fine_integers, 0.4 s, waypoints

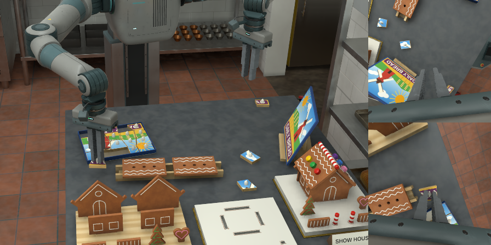R 761 -401 71, 1 0 -100, -70 -72 -1, 11. L 701 146 238, 0 0 -100, -94 -34 0, 22. Base. Camera 2128 -719 1048, -78 35 -52, 39 92 3
76121,-40062,7133,-29095,11817,-167,1117,70149,14617,23842,25672,-18077,-1,2199,0,0,0

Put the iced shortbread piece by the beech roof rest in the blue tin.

63448,-31230,7242,-30171,8700,-47,935,70144,14619,23843,25681,-18082,0,2199,-5,0,0
